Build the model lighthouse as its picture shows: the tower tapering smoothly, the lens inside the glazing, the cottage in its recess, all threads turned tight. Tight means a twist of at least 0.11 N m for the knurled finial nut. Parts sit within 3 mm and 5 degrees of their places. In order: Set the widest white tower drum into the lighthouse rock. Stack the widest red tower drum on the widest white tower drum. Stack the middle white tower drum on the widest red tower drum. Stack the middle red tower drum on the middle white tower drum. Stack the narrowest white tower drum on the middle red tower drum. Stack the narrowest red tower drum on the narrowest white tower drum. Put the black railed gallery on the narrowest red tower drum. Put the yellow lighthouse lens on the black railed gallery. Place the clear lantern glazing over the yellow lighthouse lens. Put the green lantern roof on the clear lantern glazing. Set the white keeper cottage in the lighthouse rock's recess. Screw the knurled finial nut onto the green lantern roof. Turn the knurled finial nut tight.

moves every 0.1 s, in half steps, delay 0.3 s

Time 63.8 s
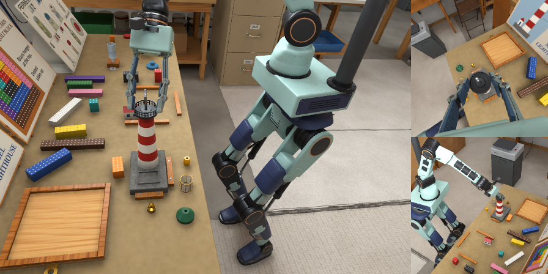C540 R474606404496582444400500507057e536493480

hold
R500502500500500500514
hold
hold
hold
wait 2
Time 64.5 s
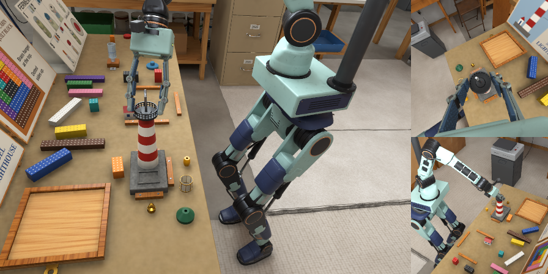C540 R474607404496582444400500507065e535494480

R501494504
R501482513
R507476526501504499500
R516478539503510500500
R531494544503516500500
R545514548504522499500
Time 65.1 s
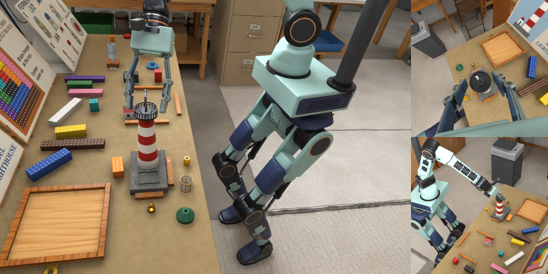C540 R474605406496582444400500507071e537493481

R553540538504522499500e541484507
R555562520504518499500
R551580503506516498467
R545586487506510498500
R541590477506504498500
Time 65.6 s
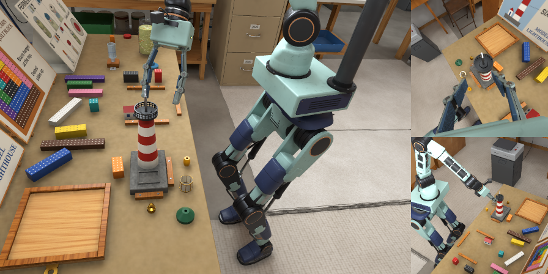C540 R484607417487584447403499522071e550487482

R537592475504502499500
R533590476503502497500
R527582479e382602560
R521568481e410592537
R515546487501500501500e442568522
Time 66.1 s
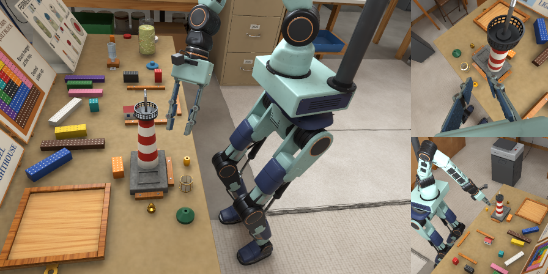C540 R496630413484587453405499531038e532496489

R510526496
R504512499
hold
hold
hold
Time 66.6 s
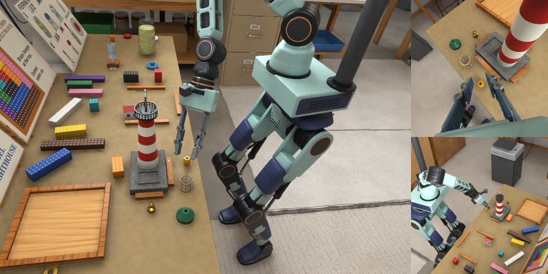C540 R502646410485587454405499531038e510517498

R501512501
R501524501
R500526500
R501524501
R503514500
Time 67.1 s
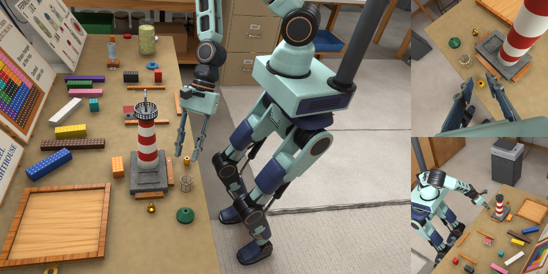C540 R502648410485587454405499531038e509519499

R500504500
hold
R500500500501500499472
hold
R500500500500500500500
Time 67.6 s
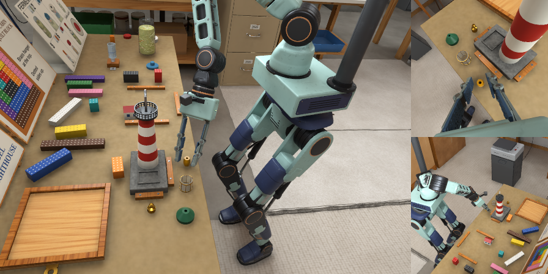C540 R502652410485587454405500531038e505526501

hold
hold
hold
hold
hold
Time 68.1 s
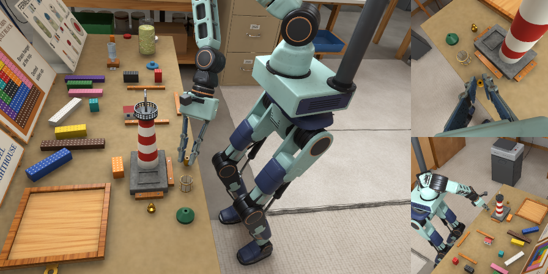C540 R502652410485588454405500531019e505525500

R499486501
R497468500500498500500
R497448500500492500500
R497436500500488500500
R499426501500488500500
R500418500500488500500
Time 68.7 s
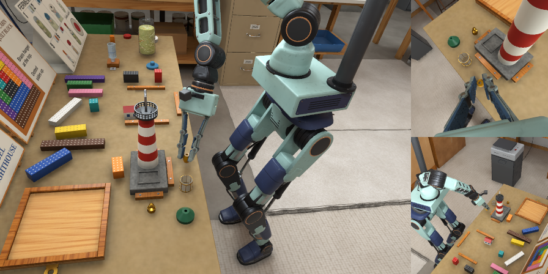C540 R502648410486588454404500529019e508521499

R502412496500486500500
R499402493500488500500
R493398493501490499500
R485402495501490499500
R471408494
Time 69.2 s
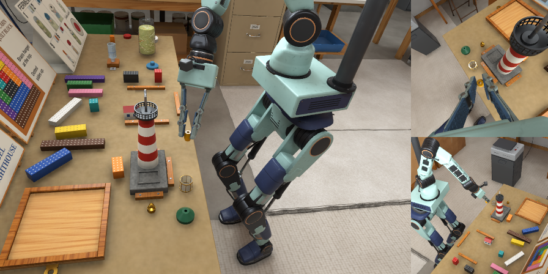C540 R501625410491587452402499518019e537493480

R459414491499494499500
R447420488499494499500
R436426488500496500500
R428436489500496500500
R427446487500496500500
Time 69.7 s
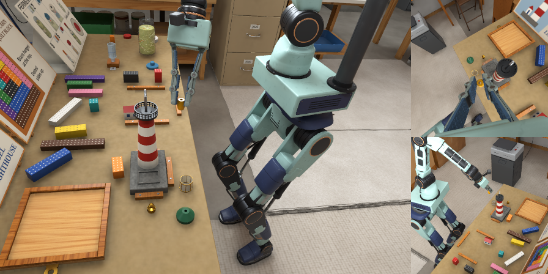C540 R494599407495587452401500511019e559485475

R437464489500496500500
R454482493
R473492497
R490498498499500501500
hold
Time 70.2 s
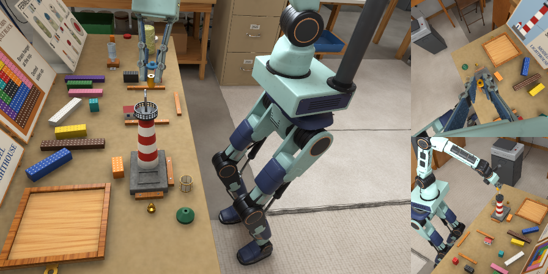C540 R476584404497588452400501507019e551487474

hold
hold
R503510500
R503520500
R500524500
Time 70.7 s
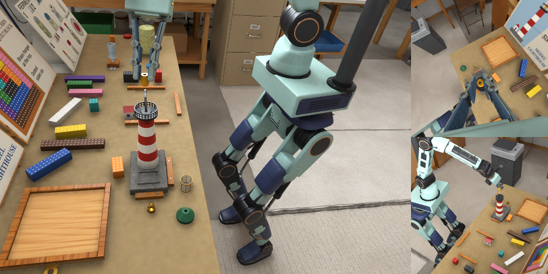C540 R474584404497587452400500507019e549488474

R497524500e486504505
R500534500e481506506
R500546500
R500550500
R500548500
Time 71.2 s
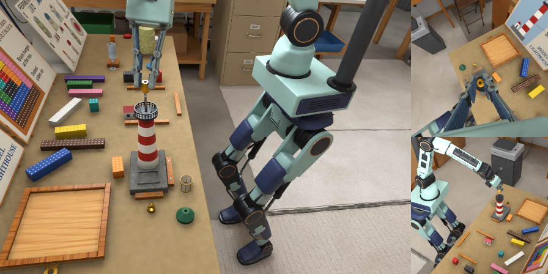C540 R474590404497587452400500507019e546489474

R501538501
R500526500
hold
hold
hold
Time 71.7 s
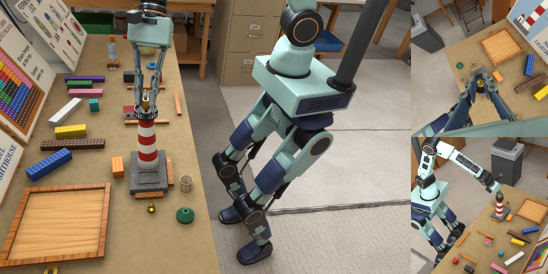C540 R474601404497587451400500507019e540491474

R500500500
R500500500500500500510
R500500500500500500507
hold
hold
R501498501
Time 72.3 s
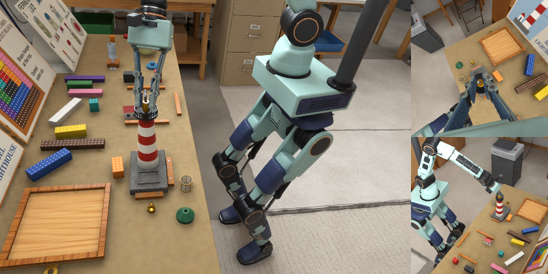C540 R474602404497587452400500507019e539492474

R501486507
R503474516500502500500
R517472528500508500500
R536478535500516500500
R560496532500524500500
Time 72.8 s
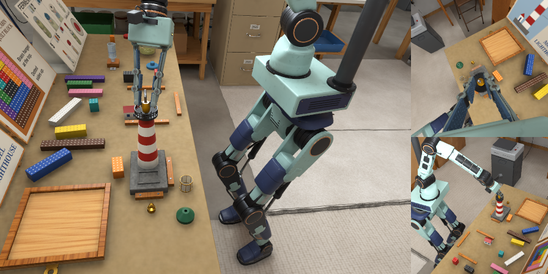C540 R474600405497587452400500507026e540491475

R578518522500530500500
R578540500500532500500
R569558479499534499526
R552570462500534497500
R537578451501534499500
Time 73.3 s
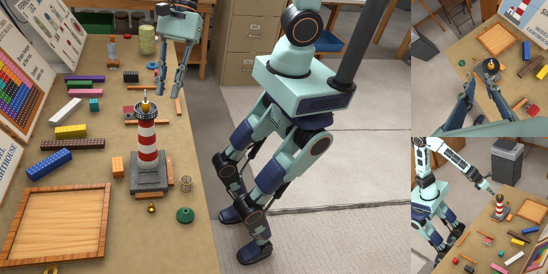C540 R489600412486587453404499528026e559485476

R525580443500536500500
R516580440497536500500
R509582444499534499500
R504582448500534500500e425550419
R505582455500532500500e431556420
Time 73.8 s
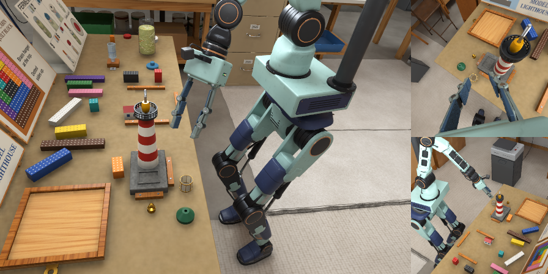C540 R500620400471587460419500558052e554486469

R505574463499530501500e437560430
R504558475499522501500
R504540483500512500500
R503520492
hold
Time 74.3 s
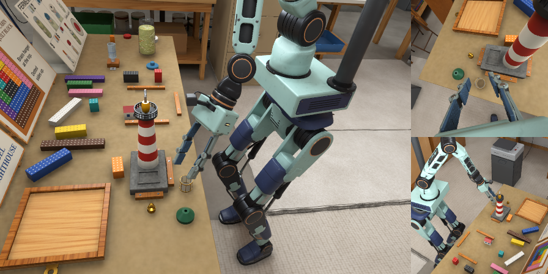C540 R502642389461587471440500580052e534500449

R500500500
hold
R500502500
R499512501
R497522503
R497528503
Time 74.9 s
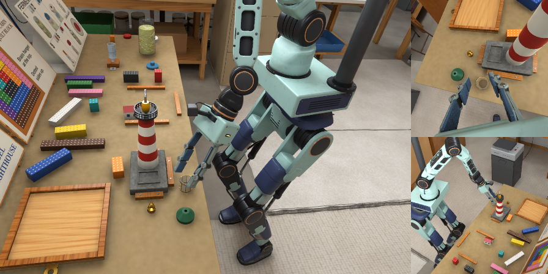C540 R502645387460587472442500582052e530505444

R497524503
R499514501
hold
hold
R500500500499500499471
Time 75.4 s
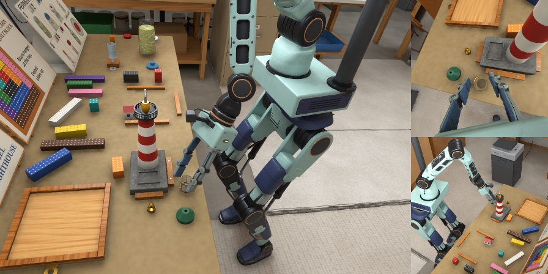C540 R502651388460587472442500582052e526509443

hold
hold
hold
hold
hold
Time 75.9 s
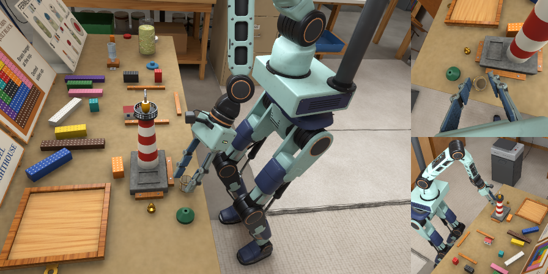C540 R502651388460587471442500582044e525510443

hold
hold
R500484503500496500500
R497468505501490501500
R495452512500482500500
R492438515500476500500
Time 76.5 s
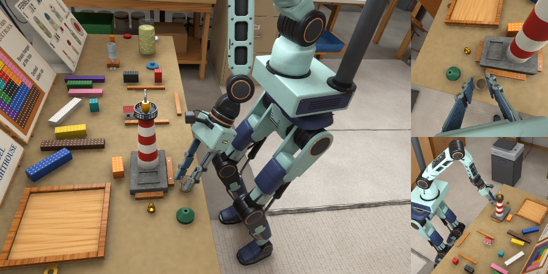C540 R502651388460587471442500582033e525510443

R489420518500470500500
R490408519500466500500
R491400516500466500500
R492400512500466500500
R488398508500466500500
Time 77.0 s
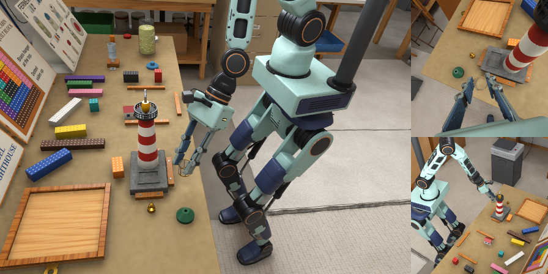C540 R500637391466587464428500569033e535498455

R484396509500468500500
R477400510500468500500
R465404512501468501500
R448412517500470500500
R436422522500472500500
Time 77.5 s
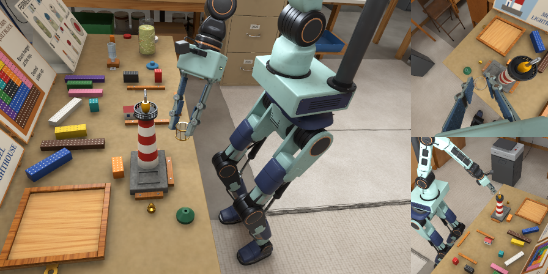C540 R497609394479587455410500543033e558486468

R430440527500474500500
R429458528500478500500
R441478523500482500500
R459494517500488500500
R481500509
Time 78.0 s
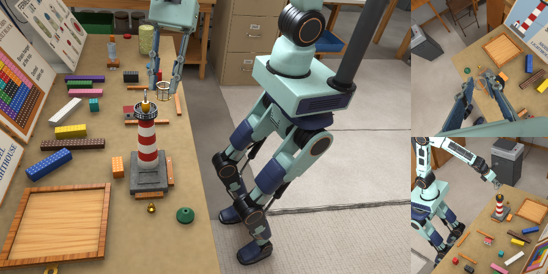C540 R483586400492587452401500516033e558485471

hold
hold
hold
R500514497
R500528497
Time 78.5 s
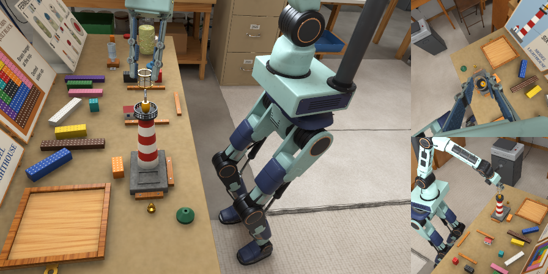C540 R474583404497587451400500507033e550487471

R499544499
R500552500
R500552500
R499544501
R499536501
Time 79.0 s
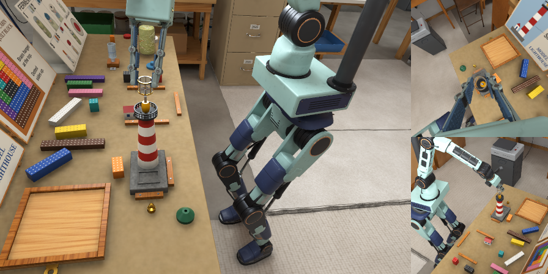C540 R474589404497587451400500507033e548488470

R500528500
R500520500
R500516500
hold
hold
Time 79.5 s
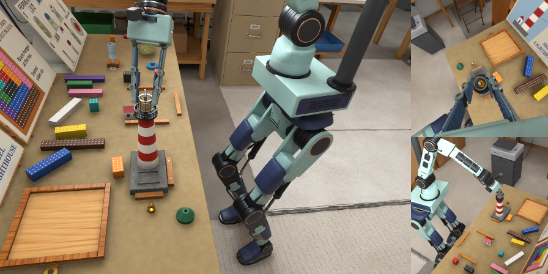C540 R474600404497587451400500507033e543490469

hold
R500500500500500500513
hold
hold
hold
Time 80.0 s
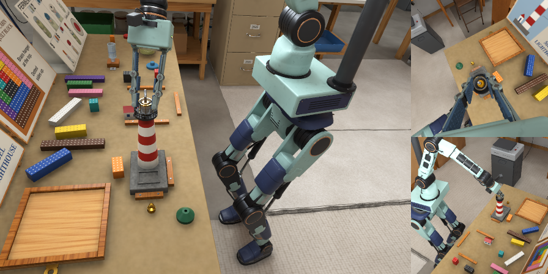C540 R474602404497587451400500507033e542491469

R501498501
R501486507
R502472511500498500500
R505458503500494500500
R514450485500492500500
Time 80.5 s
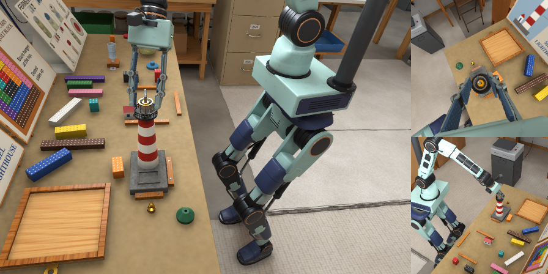C540 R474602404497587451400500507046e542491469

R525452459500488500500
R538466437499484499500
R545498425497482500500
R551530419497482500500
R550554426499486499500
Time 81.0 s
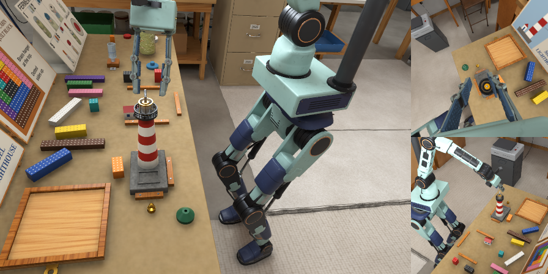C540 R478590399500587451400500499046e547489470

R548570433499488499517
R543582443497490500500
R537588451499492501500e453530475
R532594458499494501500
R528596462
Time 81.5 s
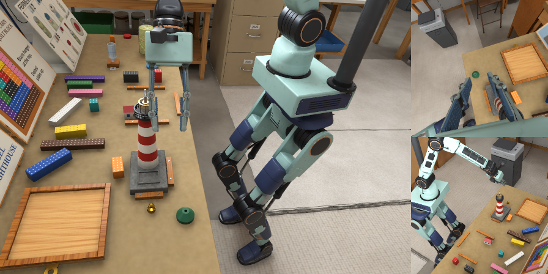C540 R493605378509586450401501484053e540493461

R525598465497498500500
R522600470
R516598475
R514590480499500501500
R508570485
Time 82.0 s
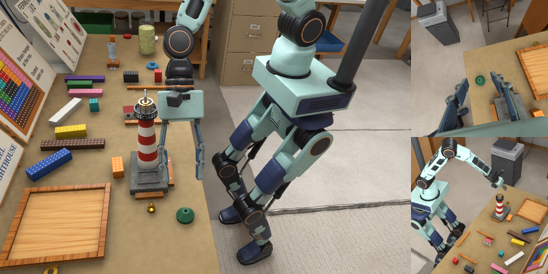C540 R500629368511586450402501480063e528503454

R503546492
R500522497500500500500
hold
hold
hold
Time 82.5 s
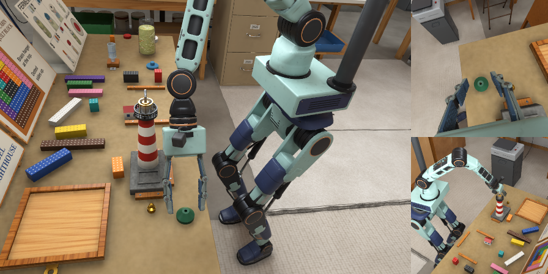C540 R503648364511585449402500480063e515517448

R500508500
R500518500
R501526501
R501526501
R501524501
R501520501
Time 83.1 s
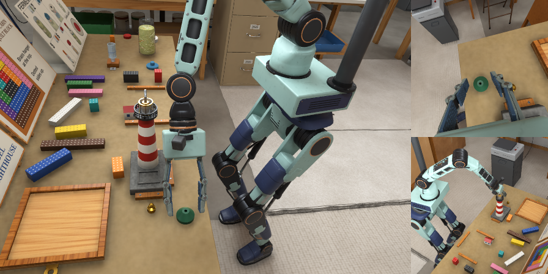C540 R503650364511585449402500479063e514519448

R501512501
hold
hold
R500500500500500500471
hold
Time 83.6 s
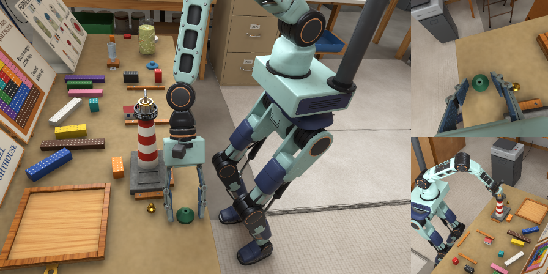C540 R504655364511585449402500479063e510523448

hold
hold
hold
hold
hold
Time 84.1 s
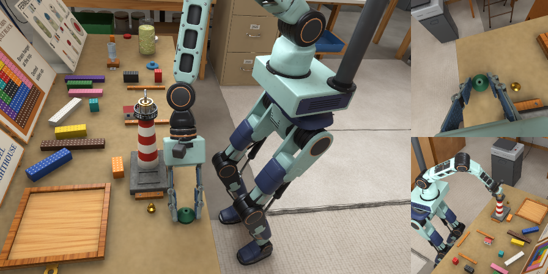C540 R504655364511585449402500479044e510523448

hold
R500486500
R499468501
R501448504
R501432504500500500500
R498414507
